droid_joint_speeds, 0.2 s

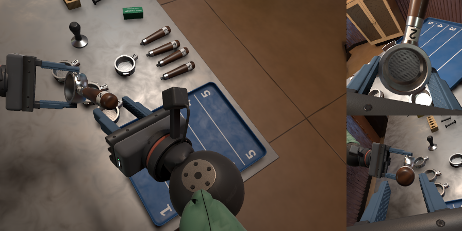R joints 126 35 -121 103 4 35 115, 752 57 331, -4 91 -41, 97 -6 -23, 44. L joints 105 69 -103 132 -146 34 -153, 732 211 223, 80 -50 -33, -58 -56 -59, 69. Torso joints 571. Camera 679 -119 708, 35 26 -90, 76 -65 11

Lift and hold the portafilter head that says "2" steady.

[0.11, -0.15, -0.16, 0.05, 0.21, -0.24, 0.47, 0.60, 0.00, 0.00, 0.00, 0.00, 0.00, 0.00, 0.00, 0.46, 0.000]
